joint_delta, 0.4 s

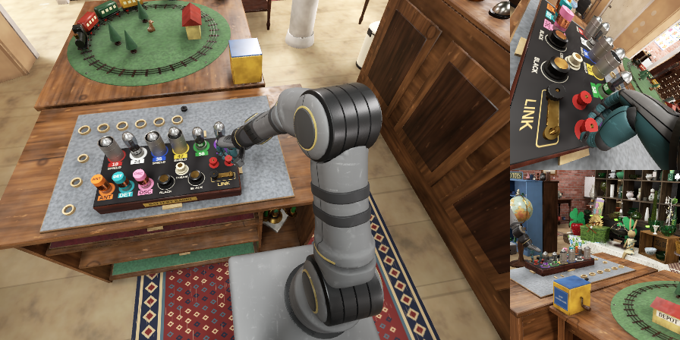R joints -3 30 10 112 66 18 -98, 492 161 84, 0 0 -100, 68 73 0, 19, tips 12 22 104, 18 54 105, 3 54 105. Torso joints 520. Base. Head -9 56. Camera 9 148 725, 55 -8 -83, -15 -99 0

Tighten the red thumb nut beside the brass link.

R552482653558666188626485t502512497i500495498m500499500
